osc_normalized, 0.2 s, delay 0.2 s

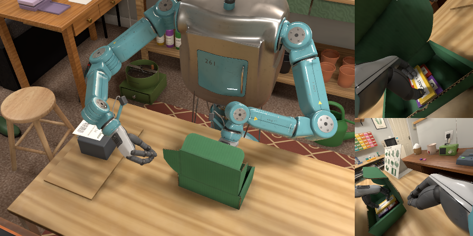R 601 -73 865, -44 67 -60, 87 48 -9, 0, tips 14 42 124, 21 51 126, 4 52 125. L 516 121 764, 0 0 -100, -100 2 0, 41, tips 15 -19 124, 21 -74 125, 4 -75 125. Base. Camera 1248 334 1728, -66 -32 -68, -42 91 -2

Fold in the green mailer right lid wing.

[0.005, 0.054, -0.012, 0.000, 0.000, 0.000, 1.00, 0.000, 0.000, 0.000, 0.000, 0.000, 0.000, 0.000, 0.000, 0.000, 0.001, 0.001, -0.005, 0.000, 0.000, 0.000, 0.15, 0.000, 0.000, 0.000, 0.000, 0.000, 0.000, 0.000, 0.000, 0.000, 0.000, 0.000, 0.000]
